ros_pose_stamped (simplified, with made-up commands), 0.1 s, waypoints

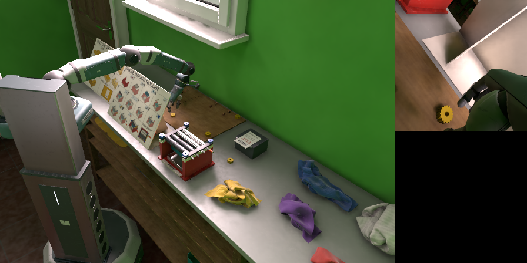R 447 -410 916, 14 8 -99, -82 56 -7, 25, tips 15 19 124, 15 75 125, 7 44 74. Base. Camera -1051 -747 1890, 80 11 -59, 15 -99 2
pose: {position: {x: 0.4470, y: -0.4100, z: 0.9157}, orientation: {x: -0.467, y: 0.881, z: 0.001, w: 0.078}}
gripper: {position: 0.0251}
thumb: {thumb_x: 0.0152, thumb_y: 0.0192, thumb_z: 0.1240}
index: {index_x: 0.0152, index_y: 0.0746, index_z: 0.1253}
middle: {middle_x: 0.0065, middle_y: 0.0440, middle_z: 0.0739}
base: {forward: 0.0000, left: 0.0000, turn_left: 0.000}

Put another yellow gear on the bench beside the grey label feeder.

pose: {position: {x: 0.4458, y: -0.4108, z: 0.9146}, orientation: {x: -0.468, y: 0.880, z: 0.002, w: 0.082}}
gripper: {position: 0.0255}
thumb: {thumb_x: 0.0154, thumb_y: 0.0190, thumb_z: 0.1240}
index: {index_x: 0.0153, index_y: 0.0744, index_z: 0.1252}
middle: {middle_x: 0.0065, middle_y: 0.0442, middle_z: 0.0733}
base: {forward: 0.0010, left: 0.0000, turn_left: 0.000}
